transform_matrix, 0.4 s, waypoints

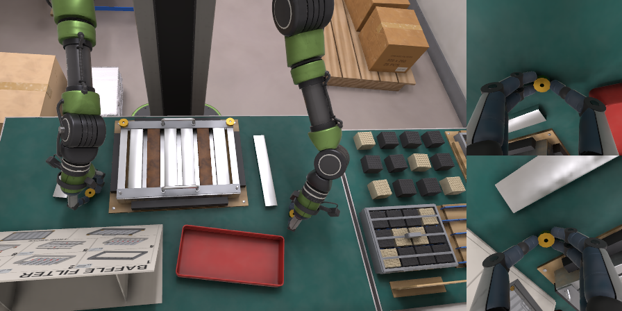R 463 -234 9, 0 0 -100, -87 49 0, 19, tips 0 -17 142, 12 19 144, -12 18 144. L 549 320 8, 0 0 -100, 87 -50 0, 20, tips 0 17 142, 12 -20 144, -12 -20 144. Base. Camera 787 3 877, -44 16 -88, 9 99 14
right matrix: -0.489 -0.872 0.004 0.463 -0.872 0.489 0.003 -0.234 -0.004 -0.002 -1.000 0.009; gripper: 0.019; thumb: 0.000 -0.017 0.142; index: 0.012 0.019 0.144; middle: -0.012 0.018 0.144
left matrix: 0.495 0.869 0.000 0.549 0.869 -0.495 0.000 0.320 0.000 0.000 -1.000 0.008; gripper: 0.020; thumb: 0.000 0.017 0.142; index: 0.012 -0.020 0.144; middle: -0.012 -0.020 0.144
base: 0.000 0.000 0.000

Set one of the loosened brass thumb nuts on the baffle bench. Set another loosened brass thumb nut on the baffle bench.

right matrix: -0.489 -0.872 0.005 0.463 -0.872 0.489 0.002 -0.235 -0.004 -0.003 -1.000 0.009; gripper: 0.043; thumb: 0.000 -0.031 0.146; index: 0.012 0.030 0.148; middle: -0.012 0.031 0.148
left matrix: 0.495 0.869 0.002 0.550 0.869 -0.495 -0.001 0.320 0.000 0.002 -1.000 0.008; gripper: 0.043; thumb: 0.000 0.030 0.146; index: 0.012 -0.030 0.147; middle: -0.012 -0.030 0.147
